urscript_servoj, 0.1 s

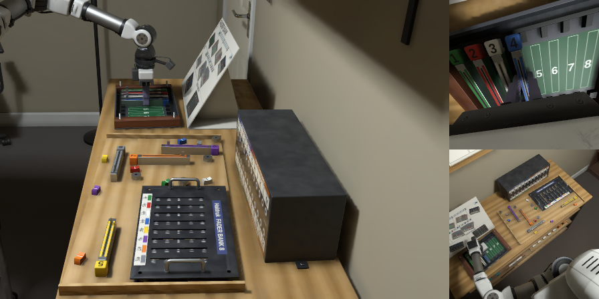R joints -86 101 109 97 81 71 -18, 637 343 826, 0 0 -100, 18 -98 0, 15. Torso joints 627. Base. Camera 874 -1287 1462, 2 89 -45, 100 0 5
servoj([-1.5079, 1.7636, 1.8980, 1.6985, 1.4093, 1.2316, -0.3097])
rq_move(219)
set_torso([0.627])
set_base([0.000, 0.000, 0.0000])

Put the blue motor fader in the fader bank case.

servoj([-1.5085, 1.7628, 1.8989, 1.6990, 1.4101, 1.2301, -0.3103])
rq_move(184)
